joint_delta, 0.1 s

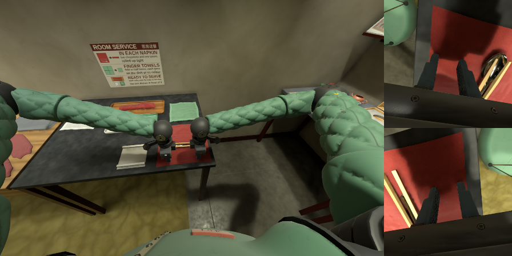R joints 82 42 -106 132 71 -78 2, 513 -84 834, 0 0 -100, -100 1 0, 30. L joints 92 36 -116 131 74 -70 7, 514 75 834, 0 -1 -100, 100 0 0, 30. Torso joints 674. Base. Head -7 46. Camera 139 0 1436, 69 -9 -72, -12 -99 1

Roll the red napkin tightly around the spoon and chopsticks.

R491498495494488505500500 L490498495496487504502500 B500500500 E500500
